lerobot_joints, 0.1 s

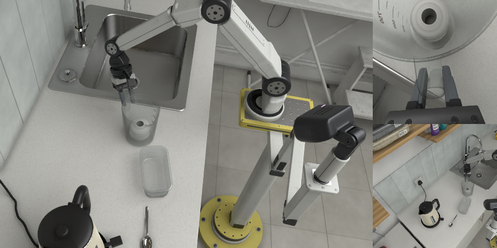R joints 1 42 90 22 67 39, 567 57 1000, -28 36 -89, 79 62 0, 22. Camera 404 868 1941, -3 -62 -78, -99 -11 13
{"j1.pos": 1.1, "j2.pos": 42.1, "j3.pos": 89.7, "j4.pos": 22.3, "j5.pos": 67.4, "j6.pos": 38.7, "grip.pos": 32}

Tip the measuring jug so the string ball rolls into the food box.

{"j1.pos": 1.2, "j2.pos": 39.7, "j3.pos": 89.3, "j4.pos": 22.1, "j5.pos": 70.3, "j6.pos": 39.7, "grip.pos": 0}
